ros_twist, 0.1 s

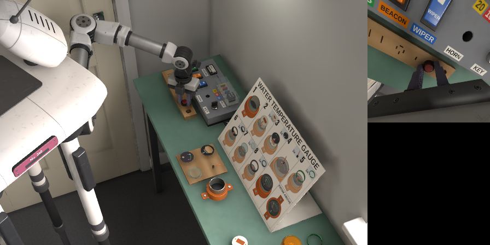R 690 -62 36, 0 -1 -100, 27 -96 1, 26. Base. Camera -347 -982 1514, 49 44 -76, 64 -77 -3

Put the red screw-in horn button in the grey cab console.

twist: {linear: {x: -0.004, y: 0.014, z: 0.080}, angular: {x: 0.00, y: 0.00, z: 0.00}}
gripper: {position: 0.000}
cmd_vel: {linear: {x: 0.000, y: 0.000}, angular: {z: 0.00}}
